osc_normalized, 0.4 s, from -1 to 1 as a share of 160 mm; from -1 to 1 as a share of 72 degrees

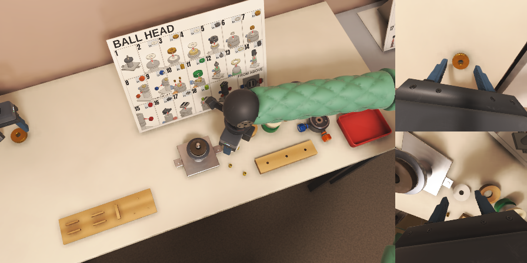R 594 -85 48, 0 1 -100, 75 -66 -1, 62. L 786 520 46, 0 0 -100, -8 100 0, 63. Camera 295 99 950, 36 -10 -93, -26 -97 0

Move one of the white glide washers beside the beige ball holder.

[-0.002, -0.013, -0.006, -0.002, -0.005, 0.001, -0.13, 0.003, -0.008, 0.002, 0.000, 0.000, 0.000, -0.15]
